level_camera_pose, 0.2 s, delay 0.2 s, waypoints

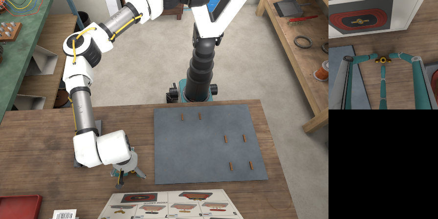R -150 807 177, -1 100 0, -83 -1 56, 42, tips 0 -27 199, 24 14 199, -24 14 199. Base. Camera 822, -3 87 49, 100 3 0
R463702294499600500417499556042t500500500i500500500m500500500 B500500500

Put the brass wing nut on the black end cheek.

R463702294500600500417500555031t500506500i496498500m505497500
